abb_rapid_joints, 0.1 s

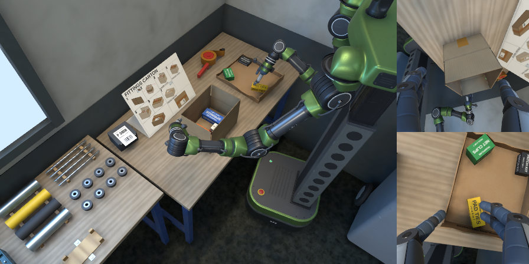R joints 15 -16 131 40 -105 82, 403 -235 141, 32 -9 -95, 0 -100 9, 62, tips 0 -40 145, 12 39 146, -12 39 147. L joints 33 32 79 67 -102 148, 586 355 251, -13 -62 -78, 84 -49 25, 126, tips 0 75 146, 12 -74 147, -12 -74 146. Torso joints 657. Base. Camera 246 1070 1368, 22 -54 -82, -92 -39 1
T_ROB_R: MoveAbsJ [14.7,-16.0,131.0,39.6,-104.5,81.6], vmax, fine, tool0;
T_ROB_R: g_MoveTo 62.0;
T_ROB_R: Set_thumb [0.0,-40.2,145.1];
T_ROB_R: Set_index [11.5,38.6,146.3];
T_ROB_R: Set_middle [-11.5,39.3,147.0];
T_ROB_L: MoveAbsJ [32.9,31.9,79.0,66.8,-102.0,147.5], vmax, fine, tool0;
T_ROB_L: g_MoveTo 126.1;
T_ROB_L: Set_thumb [0.0,75.2,145.6];
T_ROB_L: Set_index [11.5,-74.1,146.5];
T_ROB_L: Set_middle [-11.5,-74.1,146.4];
Set_torso [657.2];
Set_base [0.0,0.0,0.0];

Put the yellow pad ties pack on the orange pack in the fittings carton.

T_ROB_R: MoveAbsJ [26.1,-17.1,126.5,40.1,-109.1,66.8], vmax, fine, tool0;
T_ROB_R: g_MoveTo 62.1;
T_ROB_R: Set_thumb [0.0,-40.4,145.1];
T_ROB_R: Set_index [11.5,38.7,146.2];
T_ROB_R: Set_middle [-11.5,39.6,147.0];
T_ROB_L: MoveAbsJ [32.9,32.0,79.0,66.7,-102.0,147.5], vmax, fine, tool0;
T_ROB_L: Set_index [11.5,-74.0,146.6];
T_ROB_L: Set_middle [-11.5,-74.0,146.4];
Set_base [-0.1,0.2,0.0];
